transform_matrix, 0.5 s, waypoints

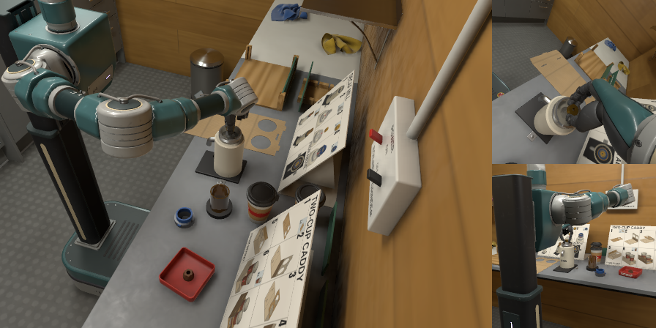R 487 77 189, -1 -1 -100, -26 97 0, 17, tips 14 30 124, 24 61 125, 6 64 125, -10 43 56, -22 42 51. Base. Camera 689 -745 912, -12 68 -72, 96 25 8
matrix: -0.965 -0.261 -0.015 0.487 -0.261 0.965 -0.007 0.077 0.016 -0.002 -1.000 0.189; gripper: 0.017; thumb: 0.014 0.030 0.124; index: 0.024 0.061 0.125; middle: 0.006 0.064 0.125; ring: -0.010 0.043 0.056; little: -0.022 0.042 0.051
base: 0.000 0.000 0.000

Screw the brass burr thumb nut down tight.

matrix: -0.571 -0.821 -0.007 0.487 -0.821 0.571 -0.011 0.078 0.012 -0.001 -1.000 0.189; gripper: 0.031; thumb: 0.015 0.021 0.124; index: 0.024 0.069 0.125; middle: 0.006 0.071 0.125; ring: -0.010 0.042 0.058; little: -0.021 0.041 0.051
